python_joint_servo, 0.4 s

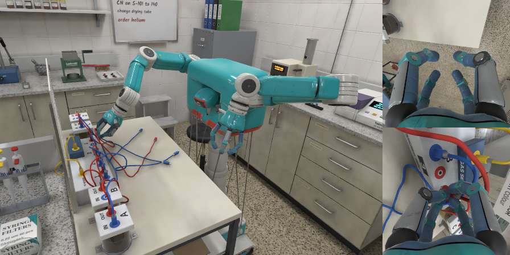R joints 106 16 -108 66 78 -60 136, 626 -27 131, 60 -12 -79, 42 -79 44, 3, tips 0 -1 119, 14 0 121, 0 15 121, -6 0 121. L joints 90 120 -78 134 -77 75 -101, 325 441 244, 31 1 -95, -67 -70 -22, 34, tips 0 24 123, 23 0 123, 0 -24 123, -23 0 123. Torso joints 505. Base. Camera 760 979 649, -45 -78 -44, -87 49 4
right.servo_j([1.852, 0.285, -1.885, 1.159, 1.362, -1.044, 2.375])
right.gripper.move(0.003)
right.move_thumb(0.000, -0.001, 0.119)
right.move_index(0.014, 0.000, 0.121)
right.move_middle(0.000, 0.015, 0.121)
right.move_ring(-0.006, 0.000, 0.121)
left.servo_j([1.579, 2.095, -1.361, 2.334, -1.351, 1.305, -1.764])
left.gripper.move(0.034)
left.move_thumb(0.000, 0.024, 0.123)
left.move_index(0.023, 0.000, 0.123)
left.move_middle(0.000, -0.024, 0.123)
left.move_ring(-0.023, 0.000, 0.123)
torso.move(0.505)
base.move(0.000, 0.000, 0.000)

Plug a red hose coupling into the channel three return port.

right.servo_j([1.827, 0.253, -1.902, 1.066, 1.384, -1.007, 2.323])
right.gripper.move(0.000)
right.move_thumb(0.000, 0.019, 0.103)
right.move_index(-0.017, 0.000, 0.096)
right.move_middle(0.000, -0.017, 0.095)
right.move_ring(0.027, 0.000, 0.090)
left.servo_j([1.578, 2.095, -1.363, 2.334, -1.352, 1.302, -1.764])
left.move_ring(-0.024, 0.000, 0.123)
